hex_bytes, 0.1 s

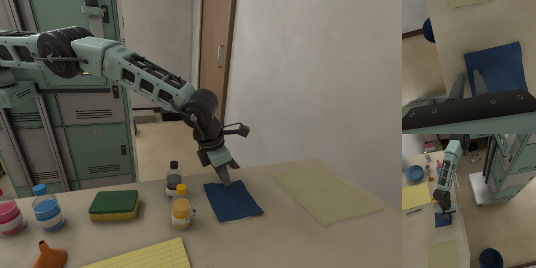R 83 345 451, 35 93 8, 28 -2 -96, 22. Camera 1166, 2 42 91, 100 -5 0

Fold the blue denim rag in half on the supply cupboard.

7F77FF816800800800CD6
